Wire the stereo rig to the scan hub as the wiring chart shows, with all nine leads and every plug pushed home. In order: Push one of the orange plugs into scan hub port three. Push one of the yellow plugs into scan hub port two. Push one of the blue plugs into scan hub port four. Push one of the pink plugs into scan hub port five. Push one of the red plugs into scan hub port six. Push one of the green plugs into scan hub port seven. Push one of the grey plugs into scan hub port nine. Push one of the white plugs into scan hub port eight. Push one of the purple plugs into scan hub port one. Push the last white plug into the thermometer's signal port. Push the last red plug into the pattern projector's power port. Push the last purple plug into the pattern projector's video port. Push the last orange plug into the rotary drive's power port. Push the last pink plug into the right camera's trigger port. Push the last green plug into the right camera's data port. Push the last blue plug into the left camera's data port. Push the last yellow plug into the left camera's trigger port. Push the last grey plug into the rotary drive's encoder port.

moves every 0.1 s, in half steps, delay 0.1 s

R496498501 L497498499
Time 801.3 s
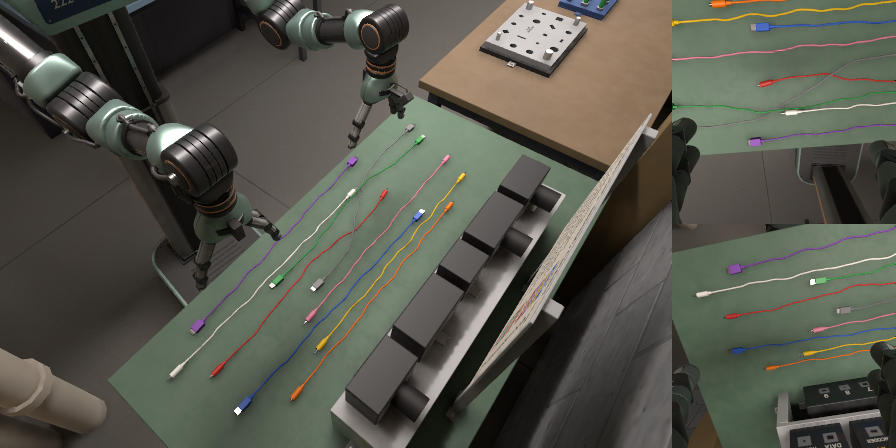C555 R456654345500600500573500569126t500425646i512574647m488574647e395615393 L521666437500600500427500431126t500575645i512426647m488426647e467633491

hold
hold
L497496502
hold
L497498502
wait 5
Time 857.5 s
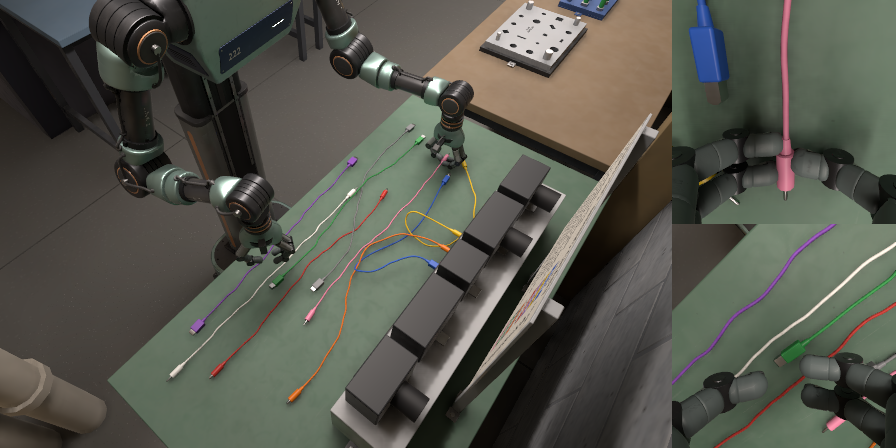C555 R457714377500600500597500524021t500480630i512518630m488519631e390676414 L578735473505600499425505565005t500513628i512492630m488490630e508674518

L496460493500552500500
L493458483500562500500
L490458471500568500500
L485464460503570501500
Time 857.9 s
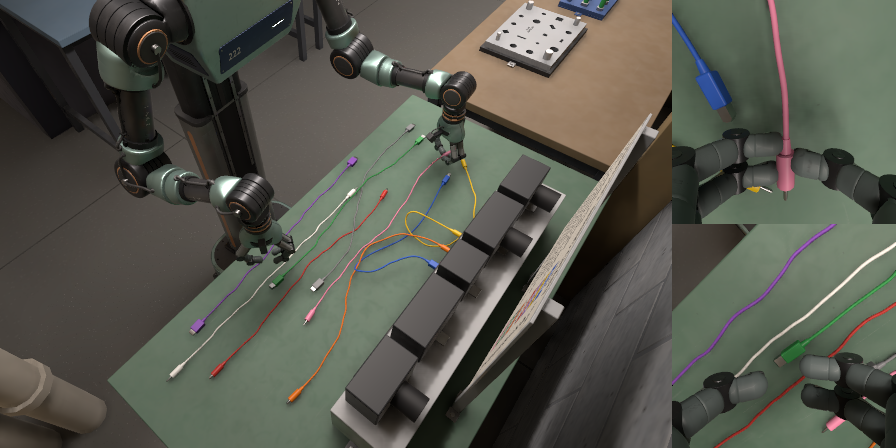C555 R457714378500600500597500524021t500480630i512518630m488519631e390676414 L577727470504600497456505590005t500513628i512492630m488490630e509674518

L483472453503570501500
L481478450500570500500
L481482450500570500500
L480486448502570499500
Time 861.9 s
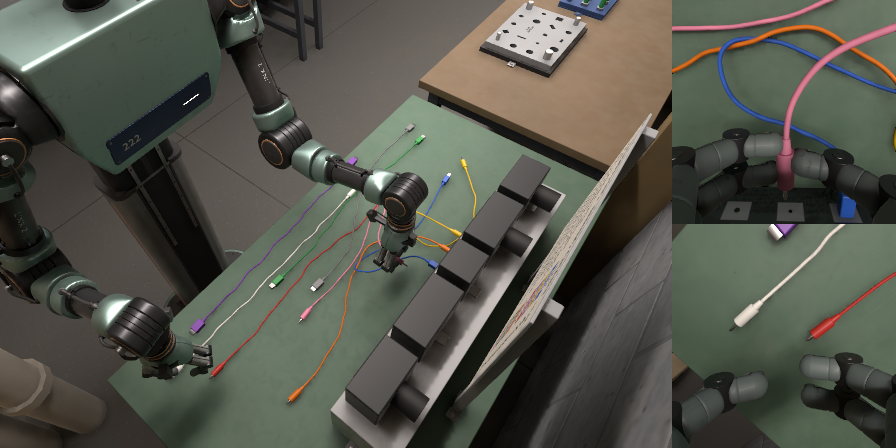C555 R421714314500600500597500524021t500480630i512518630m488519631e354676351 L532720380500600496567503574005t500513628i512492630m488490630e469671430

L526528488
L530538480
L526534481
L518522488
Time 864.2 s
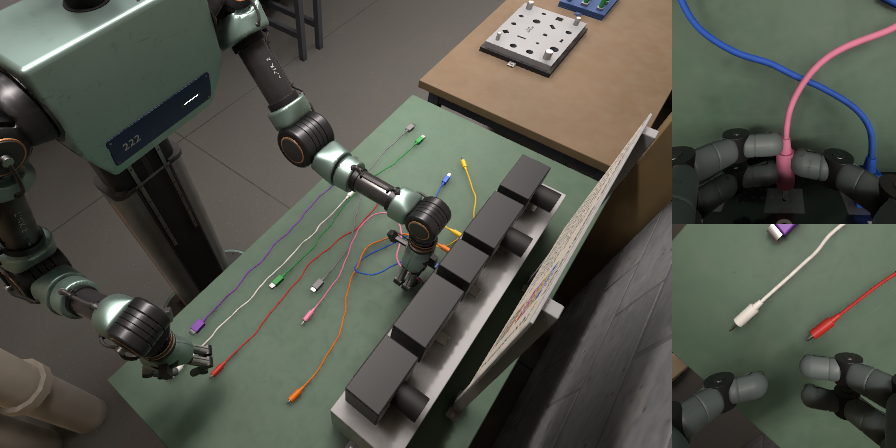C555 R421714314500600500597500524021t500480630i512518630m488519631e354676351 L543729372500600496567503574005t500513628i512492630m488490630e481662424

L517494489
L518494488
L519492485
L522490483
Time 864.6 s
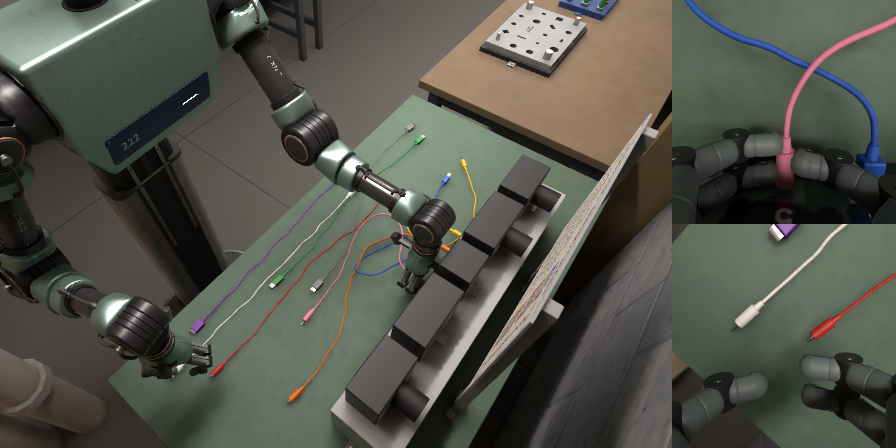C555 R421714315500600500597500524021t500480630i512518630m488519631e354676351 L545729370500600497567503574005t500513627i512492630m488490630e484659422

L520492487t500487493i500512494m500513493
L518490488
L513490491
L508494497
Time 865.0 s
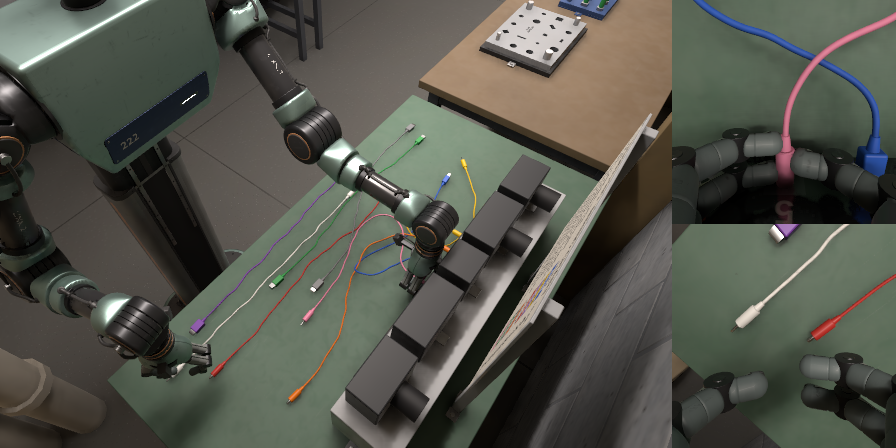C555 R421714315500600500597500524021t500480630i512518630m488519631e354676351 L546728370500600497567503574005t500512628i512491630m488490631e486657421

L504496499
L501498502
hold
L500498500
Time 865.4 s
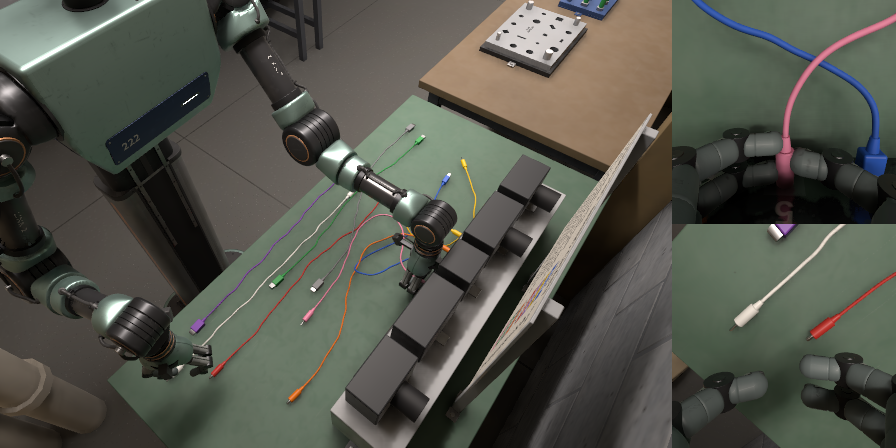C555 R421714314500600500597500524021t500480630i512518630m488519631e354676351 L546728370501600496567502574005t500512628i512492631m488490631e484659422

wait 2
Lt500488493i500511493m500512493
L501498502t500495497i500503497m500505497
L499496503t500503500i500494499m500496499
L498494504t500506502i500491500m500493500
L494486506500498500500t500507501i500491500m500493499
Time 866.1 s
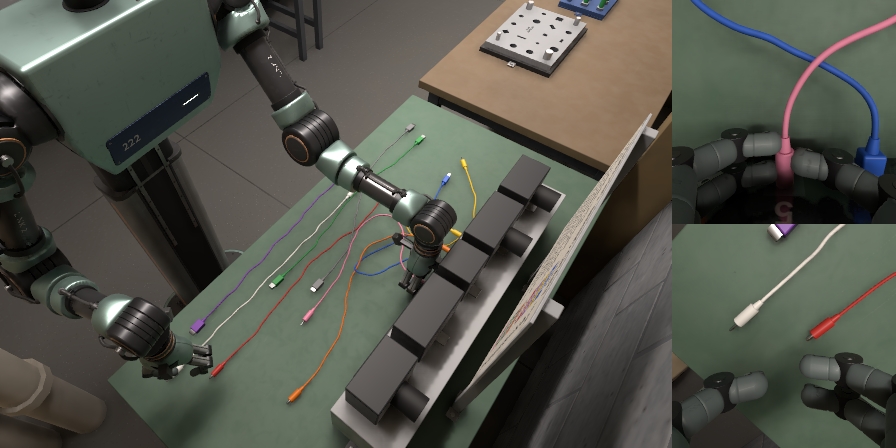C555 R421714314500600500597500524021t500480630i512518630m488519631e354676351 L546728370501600496567502574007t500513628i512490630m488488631e484660422

L484476513500492500500t500505501i500495501m500495500
L466468528498478501500t500502500m500498500
L450464543498462501500
L447470562500448500500t500499500
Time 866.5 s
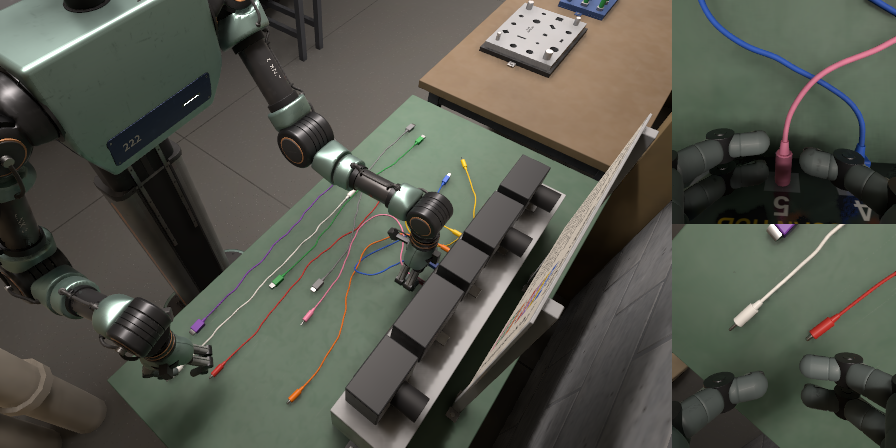C555 R421714314500600500597500524021t500480630i512518630m488519631e354676351 L543724373501600496561503579020t500519629i512482631m488482630e479664425

L456482575501438502500
L473494585499432503500
L486500587498432501500
L493500587500434500500
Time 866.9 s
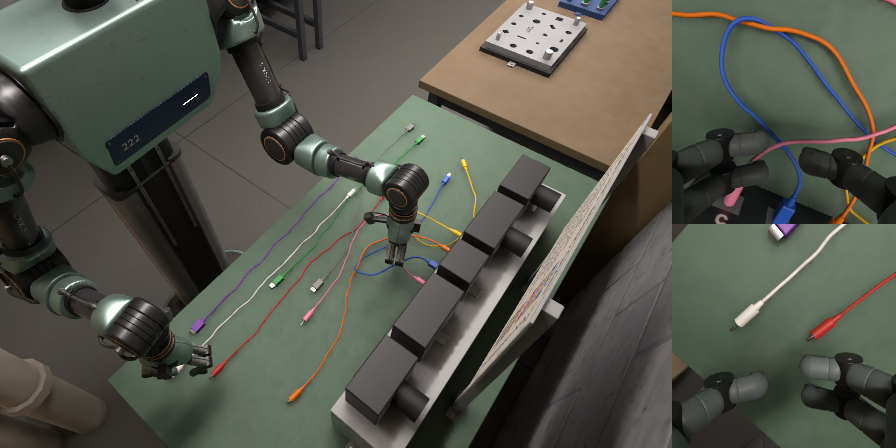C555 R421714314500600500597500524021t500480630i512518630m488519631e354676351 L534720388503600496521504598020t500519629i512482631m488482630e469673437

L494500588501432502500
L496502587498434501500
L497504586498434501500
L496504587500434500500
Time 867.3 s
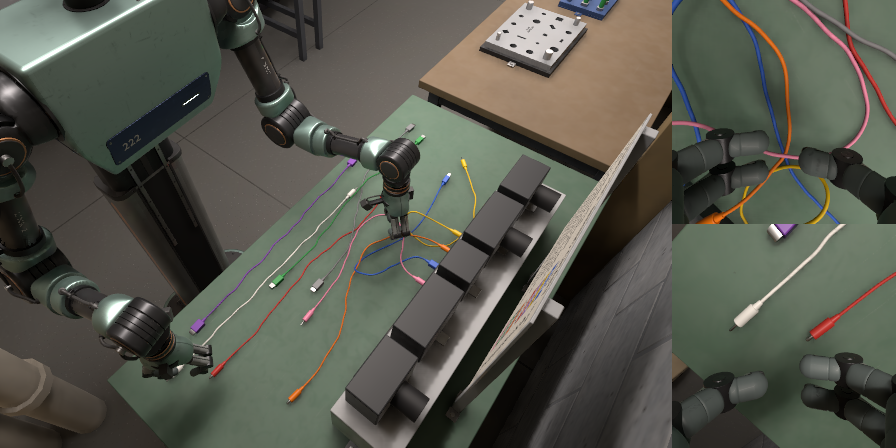C555 R421714314500600500597500524021t500480630i512518630m488519631e354676351 L533720407504600497471504595020t500519629i512482631m488482630e467676455

L496506584500434500500
L496510587500434500500
L495512590500436500500
L495514597500444500500
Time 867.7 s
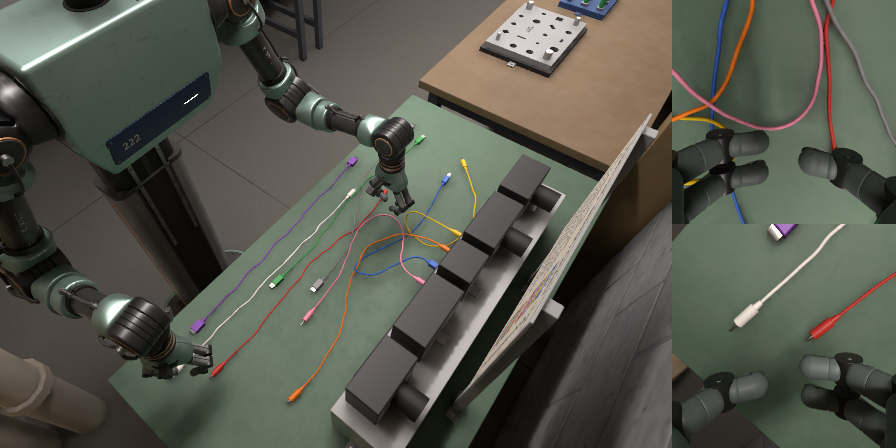C555 R421714314500600500597500524021t500480630i512518630m488519631e354676351 L532722426506600499428505569020t500519629i512482631m488482630e468674476

L495516597499456498500
L495512575499474498500
L496506551498490501500
L498502526
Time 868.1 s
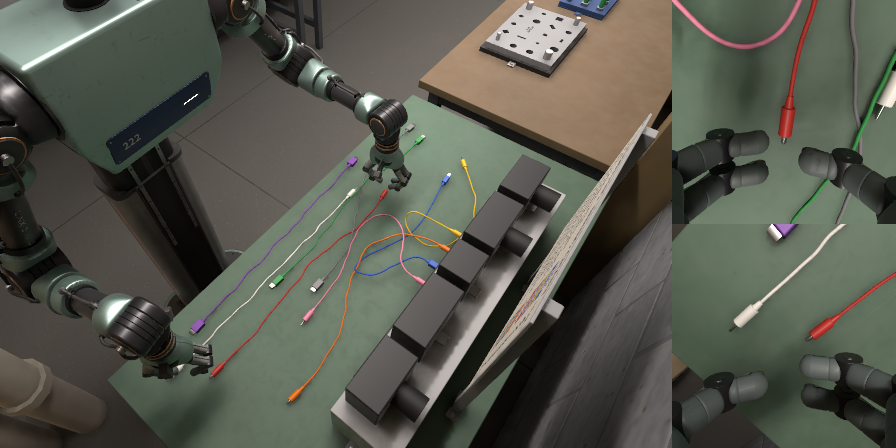C555 R421714315500600500597500524021t500480630i512518630m488519631e354676351 L531725445506600501409505542020t500519629i512482631m488482630e469664498

hold
hold
hold
hold
